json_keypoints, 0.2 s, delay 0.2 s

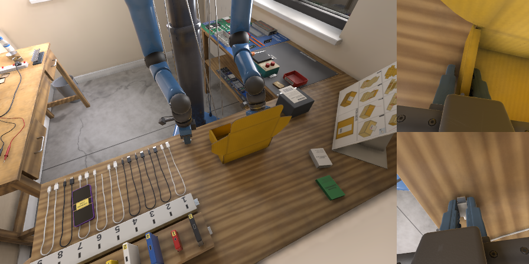R 392 -205 16, 0 0 -100, 97 -23 0, 15. L 517 108 25, 53 0 -85, 0 -100 1, 24. Base. Camera 882 -307 688, -59 19 -78, 38 92 -6
{"right": {"points": [392.7, -205.5, 136.4, 375.4, -201.6, 16.4, 409.0, -209.4, 16.3]}, "left": {"points": [453.9, 108.7, 127.3, 517.0, 86.0, 25.4, 516.9, 130.3, 25.1]}, "base": [0.0, 0.0, 0.000]}

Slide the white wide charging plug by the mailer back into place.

{"right": {"points": [393.2, -204.8, 134.3, 368.7, -199.1, 14.4, 416.9, -210.3, 14.2]}, "left": {"points": [453.8, 108.7, 126.1, 517.3, 86.1, 24.4, 517.2, 130.4, 24.2]}}
